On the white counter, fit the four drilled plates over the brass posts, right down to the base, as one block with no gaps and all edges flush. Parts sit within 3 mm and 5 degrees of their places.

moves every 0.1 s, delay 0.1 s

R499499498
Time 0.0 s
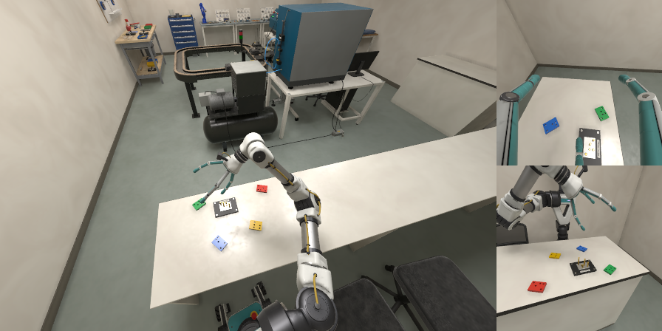C549 R456659354428563471499541591175t500404700i583548700m417548700e569672340

R497503499501500499500t500506500i495497500m505497500
R493509500503499497500t500512500i490494500m510494500
R486521502506498494500t500512500i490494500m510494500
R478532505508496490500t500511500i491495500m509495500
R471543507511495486500t500511500i490495500m510495500
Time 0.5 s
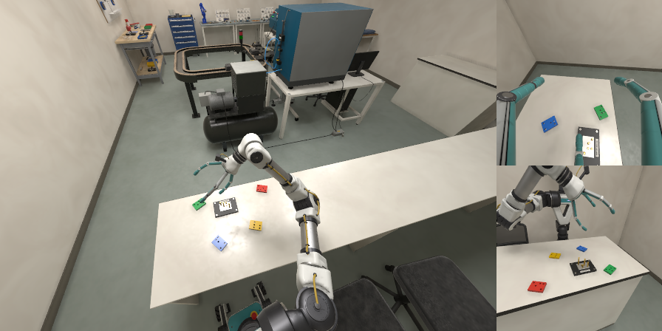C549 R454662354430565472499539592157t500415700i574542700m427542700e567672340

R466551510514493483500t500511500i490495500m510495500
R465555512515492481500t500511500i491495500m509495500
R465555514516492480500t500511500i491494500m509494500
R467552515515492479500t500511500i491494500m509494500
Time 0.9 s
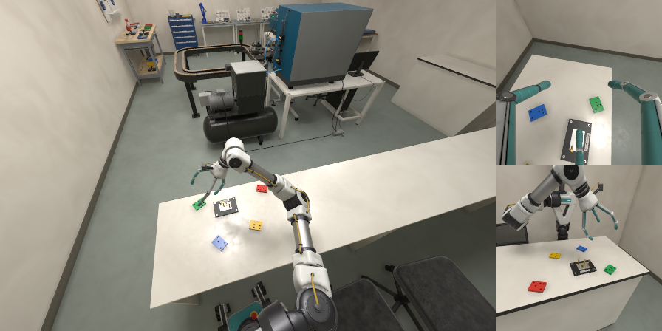C549 R445679358445580477497526596129t500430700i562536700m438536700e554671342

R469549515515491479500t500511500i490494500m510494500
R471546516514491479500t500511500i490494500m510494500
R473544516514490479500t500510500i490495500m510495500
R474545516513491479500t500504500i495497500m505497500
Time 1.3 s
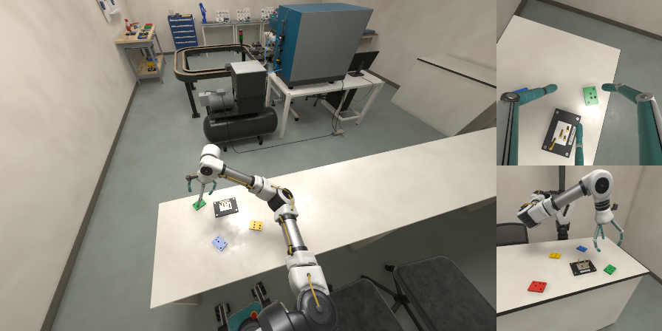C549 R437698365469594486491512599100t500444700i550528700m450528700e536668342

R475547515511491481500t500509499i489494499m511494499
R478549512509493484500t500501500i499499500m501499500
R484548509507495488500t500505499i494496499m506496499e463504487
R489540506505497492500t500497500i504502500m496502500e475508489
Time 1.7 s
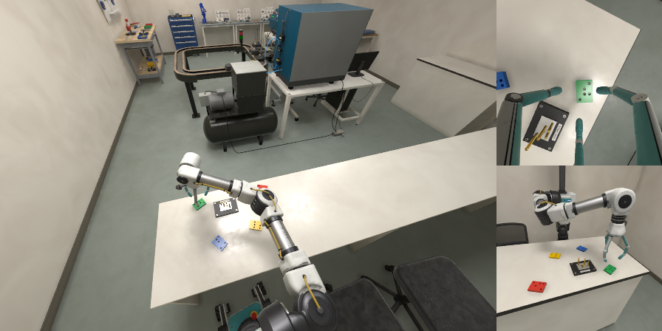C549 R430714371492600495482503598079t500454699i539523699m461523699e517666337

R493530503504498495500e484507492
R496518501
R497509499
hold
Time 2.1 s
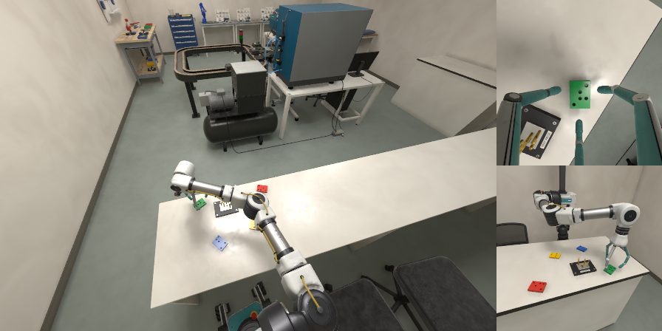C549 R428726373500600500479500598085t500451699i543524699m457524699e511668335

hold
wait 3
R500498498
R500497497
hold
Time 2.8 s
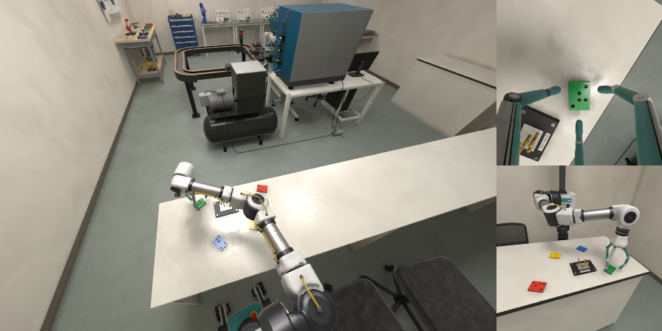C549 R428727374500600500479500598086t500451699i543525699m457525699e511668335

hold
hold
R499500499t500501500i499500500m501500500
R500507499t500505500i495498500m504498500
R500515500
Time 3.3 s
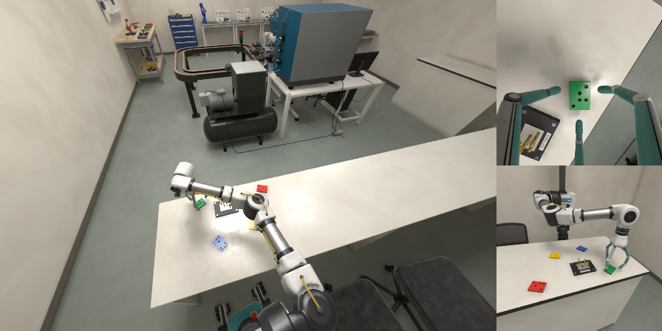C549 R427727373500600500479500598085t500451699i543525699m457525699e511668335

R500519500t500505500i496497500m504497500
R500516500t500505500i496497500m504498500
Rt500505500i496497500m504498500
R500504498t500505500i496498500m504498500
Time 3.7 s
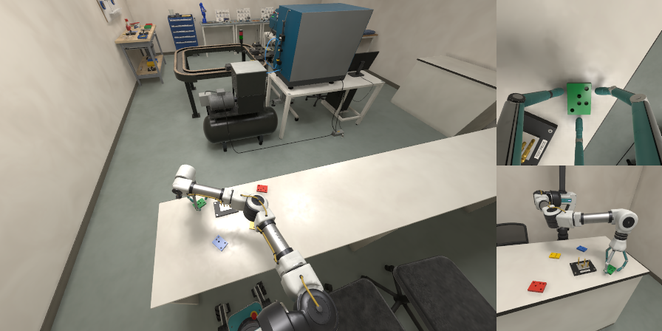C549 R428733374500600500479500598072t500459699i537521699m463521699e511671334

Rt500505500i496498500m504498500
Rt500505500i496498500m504498500
Rt500505500i496498500m504498500
Rt500505500i496498500m504497500
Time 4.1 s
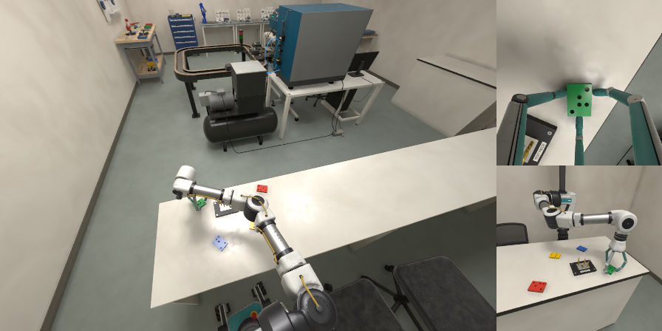C549 R428734374500600500479500598061t500465699i532518699m467519699e511672334

Rt500500501i496498500m500499500
Rt500503499i496497499m504497499
Rt500507498i491494498m510495498
Rt500511497i488493497m514493497
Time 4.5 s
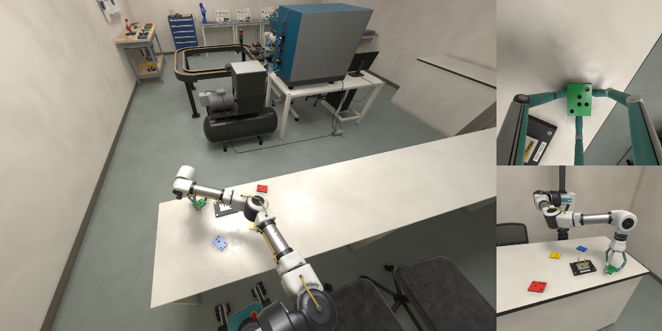C549 R428734374500600500479500598058t500466699i530518699m468518699e511672334

hold
Ri488492497m511493497
Rt500508499m511493498
hold
R500495499
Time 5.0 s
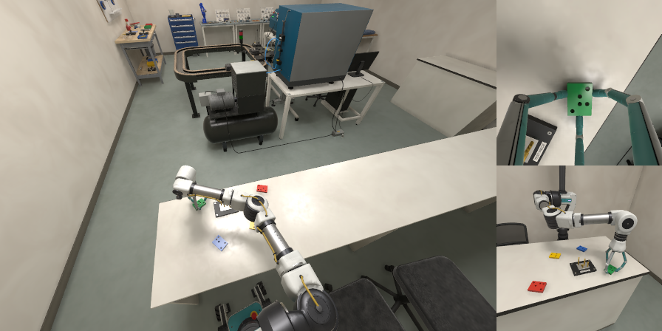C549 R428734374500600500479500598055t500468699i530518699m470518699e511672334

R500490499
R501480498500501500500
R504469497500504500500
R513460496500508500500
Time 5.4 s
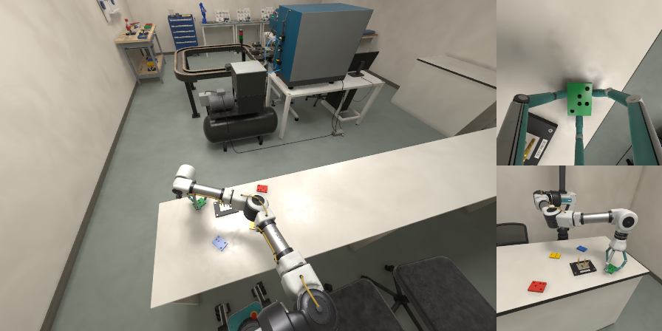C549 R428731374500600500479500598055t500467699i530517699m470518699e511671334

R527454495501513500500e528478513
R541455494501515500500e546468518
R554461492501516500500e559465520
R561473490500517499500e567467516
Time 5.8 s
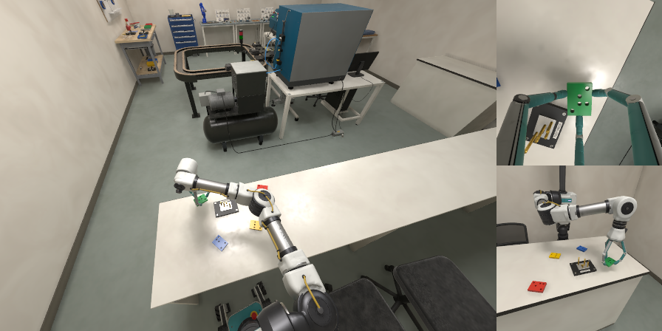C549 R435717373500600501491499600055t500467699i530517699m470518699e520664338

R565486489500517499500e571480511
R563496490500516499500e566492507
R556503490500515500500e558502503
R544506492500513500500
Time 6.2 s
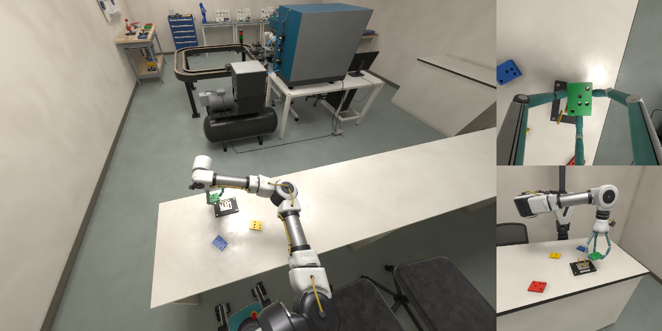C549 R456711370500600503511497599055t500467699i530517699m470518699e543655343

R530506494500511500500
R518504496
R508502497
R502500498499501499500
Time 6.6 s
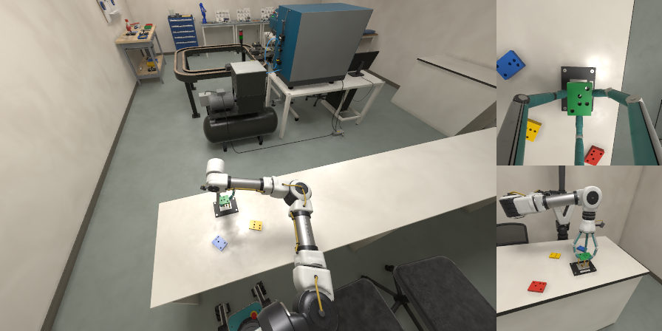C549 R468713368500600503524497597055t500467699i530517699m470518699e555657343

hold
hold
hold
R500500499t500509498i489492497m510494498
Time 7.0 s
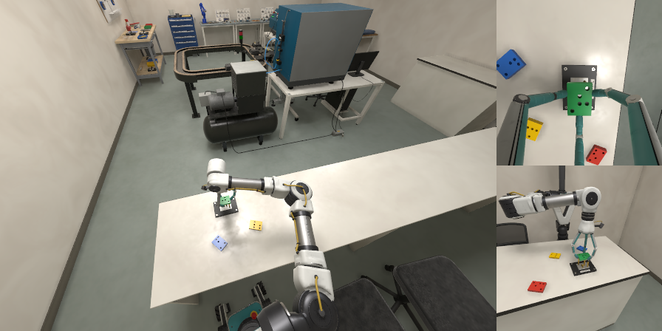C549 R469714368501600502525497597055t500467699i530517699m470518699e555658343

R500502500500501499500
R500503500
R500503499
R500503499500500500500
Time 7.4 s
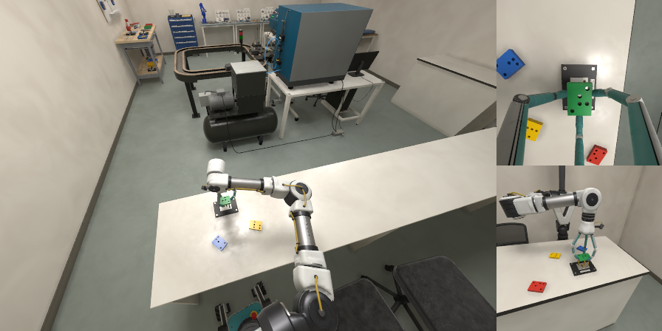C549 R469715368502600502525497597055t500467699i530517699m470518699e555658343

R500503498
R500503499
R499503498
hold
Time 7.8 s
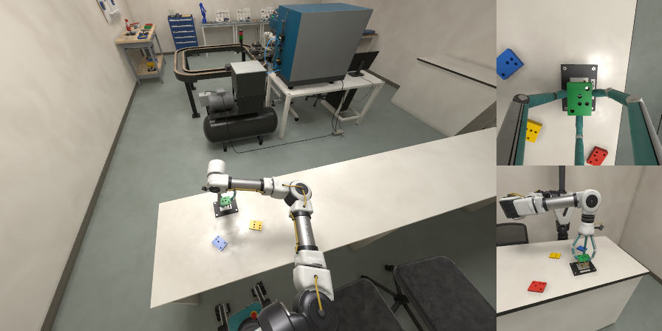C549 R469716368501600502525498597055t500467699i530517699m470518699e555659343

hold
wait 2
R500503499
R500508499
R500514499
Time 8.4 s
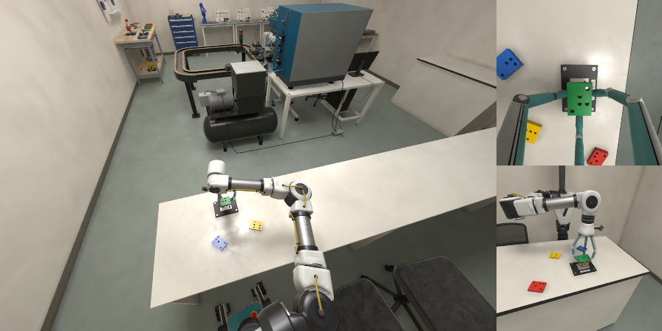C549 R469717368501600502525498597055t500467699i530517699m470518699e555659343

R499517499
R499519499
R499519498
R500517499500500501500
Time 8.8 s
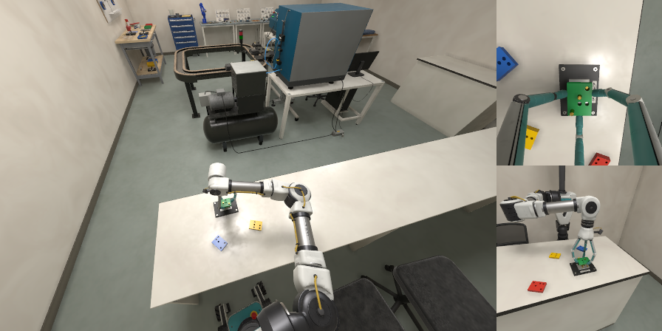C549 R469723368502600502525498597055t500467699i530517699m470518699e556662343

R500514499
R500511498
R499508498
hold
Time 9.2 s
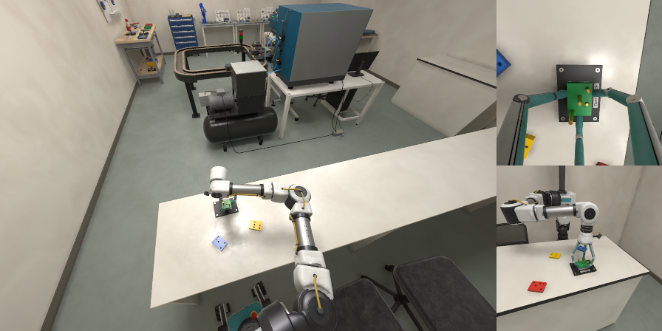C549 R469728368501600502525498597055t500467699i530517699m470518699e556665343

hold
hold
Rt500507499i492493498m508495498
Rt500502500i497498500m503498500
Rt500499500i501500500m499500500
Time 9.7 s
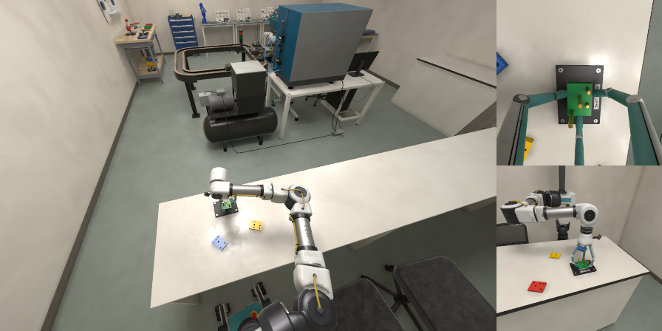C549 R469729368501600502525498597056t500467699i530517699m470518699e556666343

Rt500499500i501501500m499501500
R500499499t500498500i501501500m499501500
Rt500498500i502501500m498501500
Rt500494500i505502500m496502500
Rt500488500i509505500m491505500
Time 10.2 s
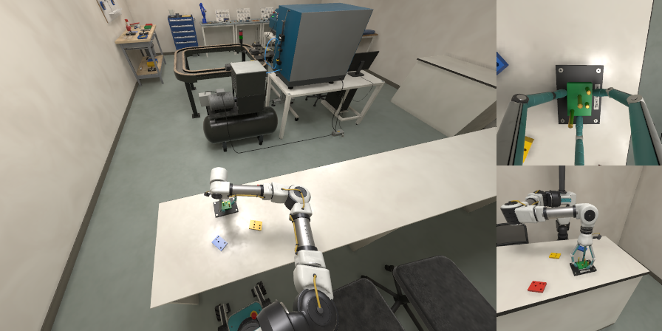C549 R469729368501600502525498597061t500464699i532519699m467519699e556666343

Rt500488500i509505500m491505500
Ri507504500
Ri503502500
hold
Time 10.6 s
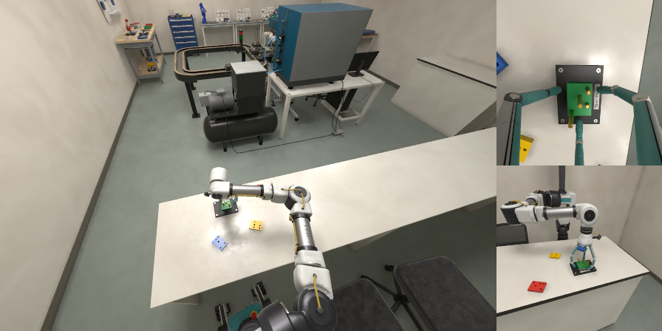C549 R469729368501600502525498597085t500451699i543524699m458524699e556666343

R499497499
R499489499
R499478499e499488501
R500462499e499480501
R503452500e500475501
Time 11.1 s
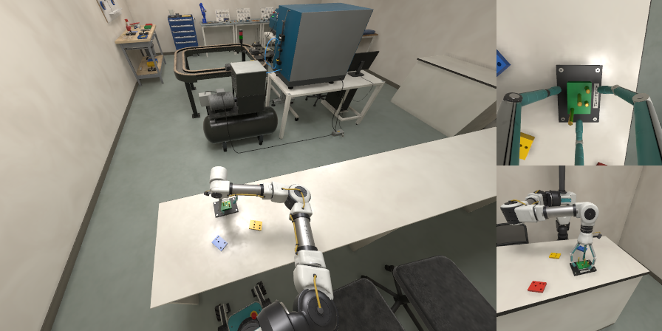C549 R469727368501600502525498597085t500451699i542525699m458524699e556664343

R517452508500502500500
R534461518499505500500
R550476528499508500500
R559489533499511500500
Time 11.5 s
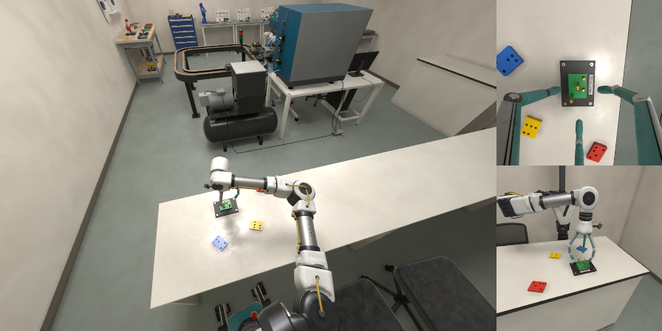C549 R474712371501600502527498596085t500451699i542525699m458524699e560656342

R563499535500512500500
R564503535500513500500e542502490
R563505535500513500500
R562509535500513500500
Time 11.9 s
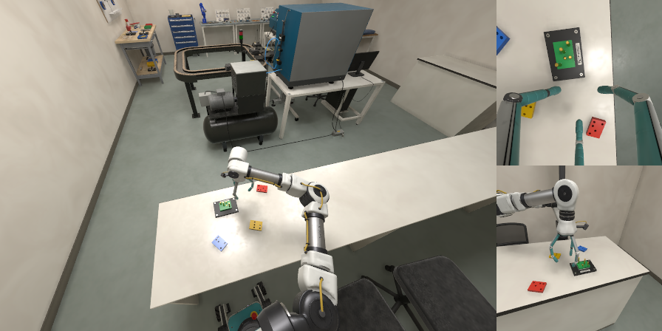C549 R494710382500600501540499592085t500451699i542525699m458524699e574657339

R558520533500513500500
R554530530500512500500
R545535525500512499500
R537533520500511499500
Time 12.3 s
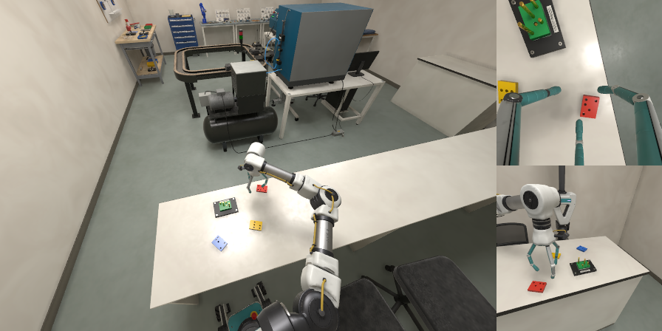C549 R514716394500600500553500585085t500451699i542525699m458524699e584659336

R526526514500509499500e510508495
R517518509501506500500
R509509504501504500500
hold
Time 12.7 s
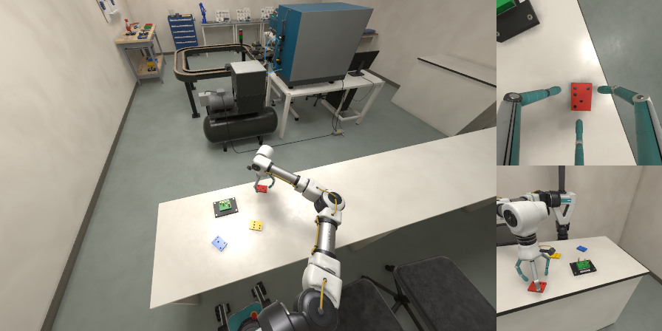C549 R524726400500600500562500578085t500451699i542525699m458524699e588663334

hold
hold
hold
hold
R500506498t500505500i496497500m504497500
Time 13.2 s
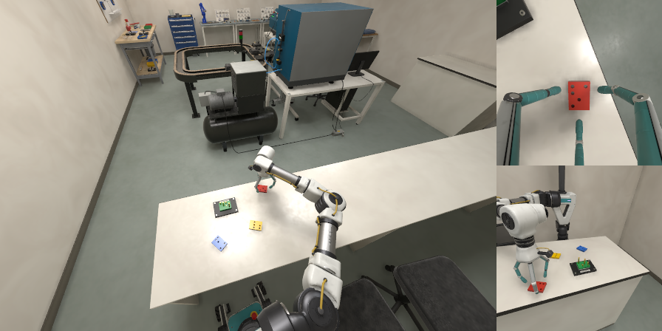C549 R525727400500600500564500577085t500451699i542525699m458524699e589663333

R500514498
R500518498t500505500i496498500m504498500
R499515499t500505500i496498500m504498500
Rt500505500i496498500m504498500
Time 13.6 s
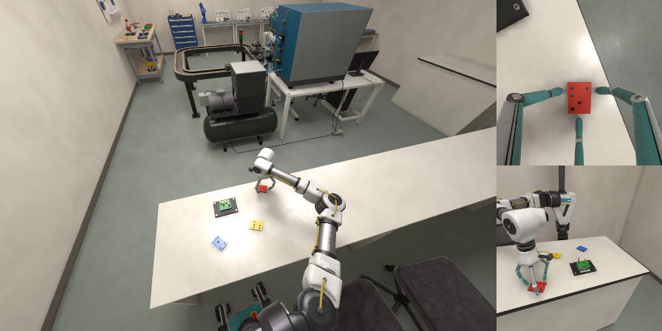C549 R526732400500600500564500577075t500457699i539522699m462522699e589664333

R500503499500500500500t500505500i496498500m504498500
Rt500505500i496498500m504498500
Rt500505500i496498500m504498500
R499498498t500504500i496497500m504497500
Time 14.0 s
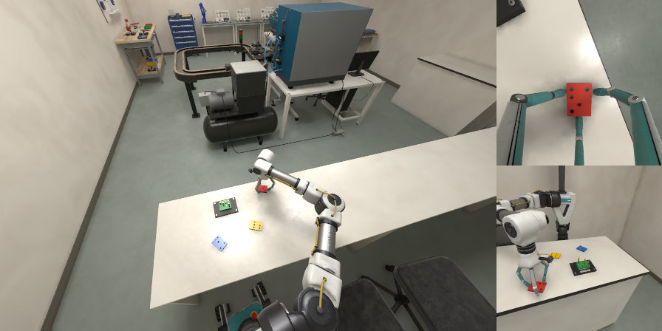C549 R526734400500600500564500577063t500463699i534520699m467519700e589666333

Rt500504500i496497500m504497500
Rt500504500i496497500m504497500
Rt500502499i497498499m503498499
Rt500506499i491495498m509495498
Rt500510498i487493497m513493497
hold
Ri488493497
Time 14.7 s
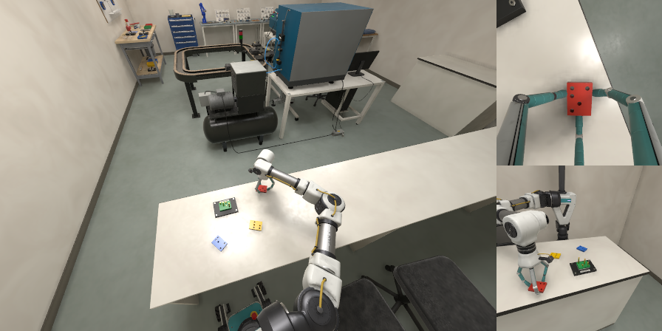C549 R526734400500600500564500577055t500467699i530518699m470517699e589666333

Ri488492497
hold
R500497499
R499494499
R499489499500495500500
R499482498500487500500
R497476497500476500500
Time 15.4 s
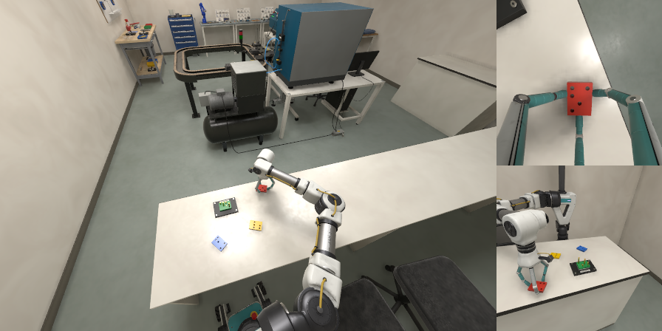C549 R525732400500600500563500578055t500467699i530517699m471517699e589665333

R492472494500465500500
R485472490500457500500e492489504
R478475487500453500500e490489505
R474479484500453500500
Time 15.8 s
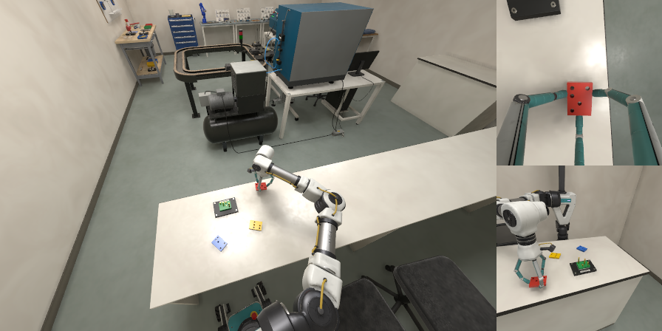C549 R523724399500600500532500595055t500467699i530517699m471517699e588662334

R471484482499452500500
R470486482499452499500
R469487482500452500500
R469487482500452500500
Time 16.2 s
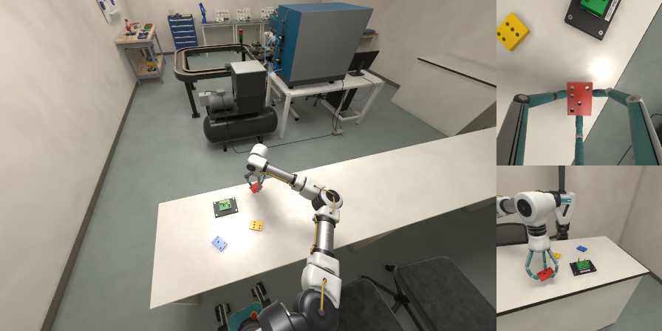C549 R514719394500600500477500597055t500467699i530517699m471517699e584660335

R469488482500453500500e485495505
R469488482499453500500e483494505
R469488481499452500500e483494505
R469488481500452500500e483496505
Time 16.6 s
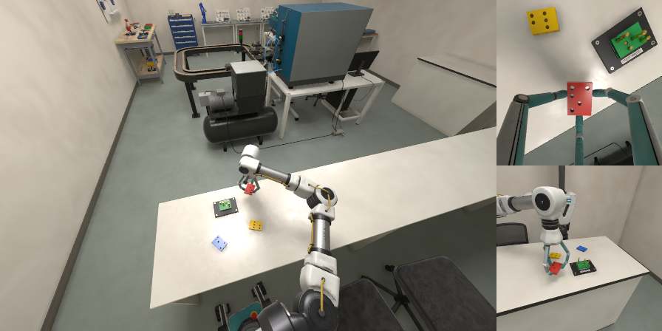C549 R504715388500600500429500570055t500467699i530517699m471517699e579658338

R469489481500452501500e483497505
R468490481500452501500
R468492481500452500500
R468494481500452500500i489491497m511493497
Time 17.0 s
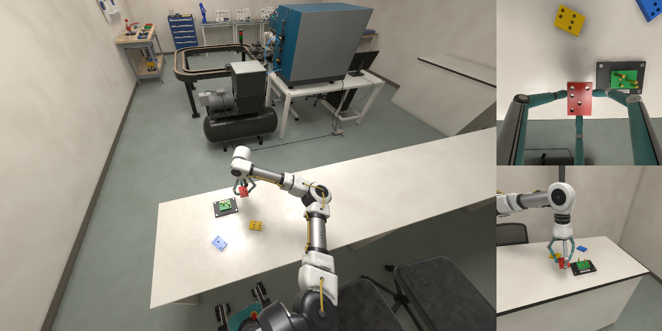C549 R494712383500600499402500521055t500467699i530517699m471517699e573657339

R468496481500453500500
R468498481499453500500
R468500481500452500500e477500504
R468501481500452500500e478500503
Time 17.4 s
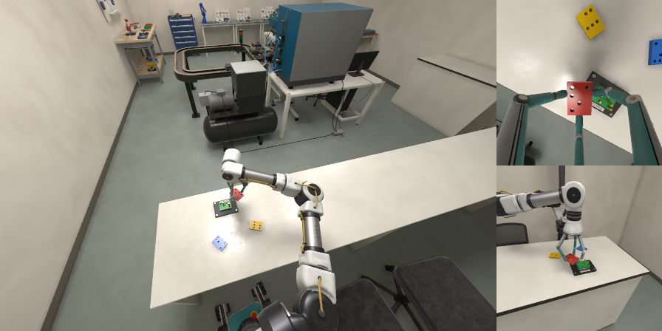C549 R483710377500600499406500466054t500467699i530517699m471517699e565657341

R468502481500452501500e477500503
R470503482500454501500
R474504484500456501500
R480504487500462500500
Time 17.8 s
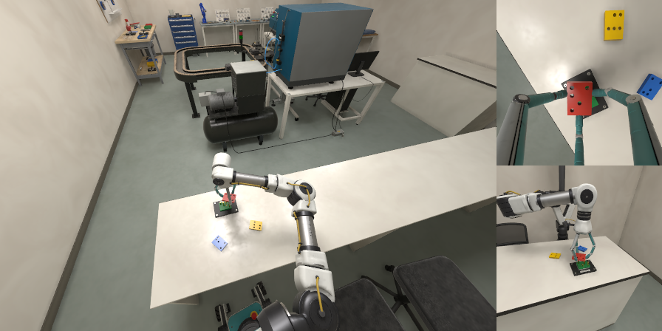C549 R472712371500600499438500421054t500467699i530517699m471517699e558657342

R486503491500470500500
R491502494500481500500
R495501496500490500500
hold
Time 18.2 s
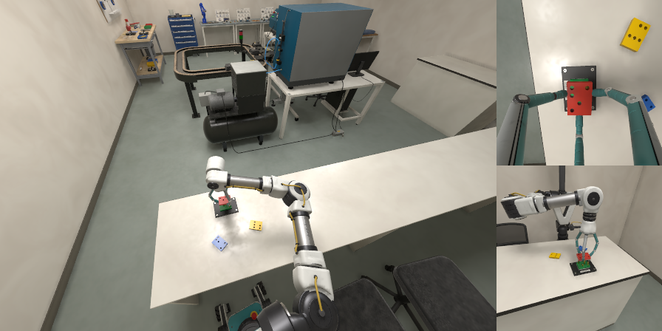C549 R467713368500600499472499404054t500467699i530517699m471517699e553658343

R499499498
Ri488493497m509493498
hold
hold
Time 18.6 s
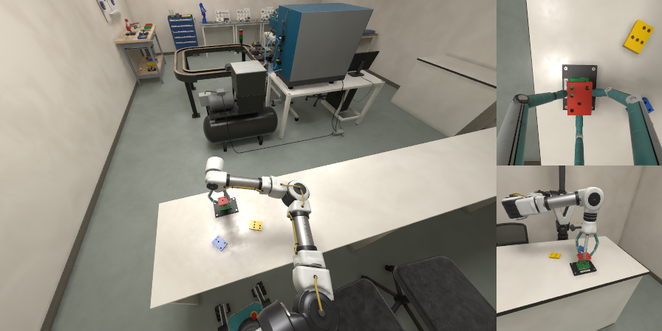C549 R467713368501600499476499403054t500467699i530517699m471517699e553658343

R500501498501501500500
R499503497502501499500
R499504497502501499500
R499503498
